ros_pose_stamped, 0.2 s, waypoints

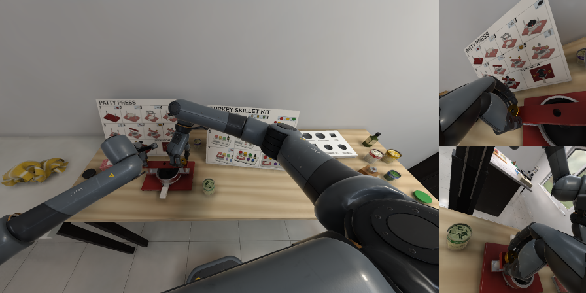R 537 32 127, 0 0 -100, -71 70 0, 24, tips 16 26 124, 25 66 125, 6 67 125, -13 40 67. L 582 194 129, 1 -2 -100, -97 -26 0, 25, tips 17 -26 124, 25 -67 124, 6 -67 125, -13 -40 67. Base. Camera 126 -21 646, 65 -18 -74, -27 -96 0
right_pose: {position: {x: 0.5369, y: 0.0315, z: 0.1275}, orientation: {x: -0.384, y: 0.923, z: 0.000, w: 0.000}}
right_gripper: {position: 0.0245}
right_thumb: {thumb_x: 0.0163, thumb_y: 0.0255, thumb_z: 0.1237}
right_index: {index_x: 0.0253, index_y: 0.0664, index_z: 0.1248}
right_middle: {middle_x: 0.0056, middle_y: 0.0665, middle_z: 0.1249}
right_ring: {ring_x: -0.0131, ring_y: 0.0400, ring_z: 0.0667}
left_pose: {position: {x: 0.5821, y: 0.1944, z: 0.1289}, orientation: {x: 0.793, y: -0.609, z: 0.009, w: 0.006}}
left_gripper: {position: 0.0249}
left_thumb: {thumb_x: 0.0168, thumb_y: -0.0255, thumb_z: 0.1239}
left_index: {index_x: 0.0253, index_y: -0.0667, index_z: 0.1244}
left_middle: {middle_x: 0.0056, middle_y: -0.0670, middle_z: 0.1254}
left_ring: {ring_x: -0.0131, ring_y: -0.0404, ring_z: 0.0667}
base: {forward: 0.0000, left: 0.0000, turn_left: 0.000}

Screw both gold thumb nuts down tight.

right_pose: {position: {x: 0.5369, y: 0.0316, z: 0.1273}, orientation: {x: -0.384, y: 0.923, z: 0.000, w: 0.000}}
right_gripper: {position: 0.0068}
right_thumb: {thumb_x: 0.0193, thumb_y: 0.0485, thumb_z: 0.1167}
right_index: {index_x: 0.0243, index_y: 0.0564, index_z: 0.1218}
right_middle: {middle_x: 0.0056, middle_y: 0.0565, middle_z: 0.1209}
right_ring: {ring_x: -0.0131, ring_y: 0.0400, ring_z: 0.0637}
left_pose: {position: {x: 0.5819, y: 0.1945, z: 0.1288}, orientation: {x: 0.793, y: -0.609, z: 0.008, w: 0.006}}
left_gripper: {position: 0.0081}
left_thumb: {thumb_x: 0.0178, thumb_y: -0.0425, thumb_z: 0.1189}
left_index: {index_x: 0.0253, index_y: -0.0607, index_z: 0.1224}
left_middle: {middle_x: 0.0056, middle_y: -0.0580, middle_z: 0.1214}
left_ring: {ring_x: -0.0131, ring_y: -0.0404, ring_z: 0.0647}
